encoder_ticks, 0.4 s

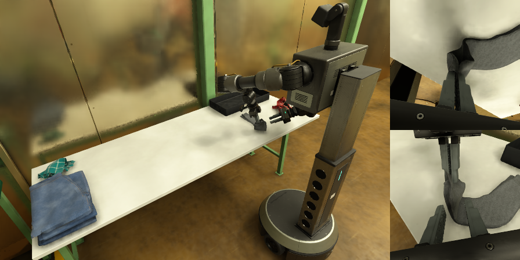R joints 40 24 -127 117 65 -40 -170, 350 -7 105, 63 63 -46, 76 -61 23, 32. L joints 75 20 -108 98 -54 -1 18, 410 64 98, -21 -30 -93, 56 -81 14, 4. Torso joints 875. Base. Camera -567 1183 964, 72 -43 -54, -55 -83 -7
2498,2327,599,3374,2783,1593,111,32,2896,2272,815,3164,1432,2032,2256,4,875,0,0,2048

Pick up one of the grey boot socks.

2438,2271,645,3302,2834,1596,128,52,2896,2272,816,3163,1433,2032,2256,1,875,0,0,2048
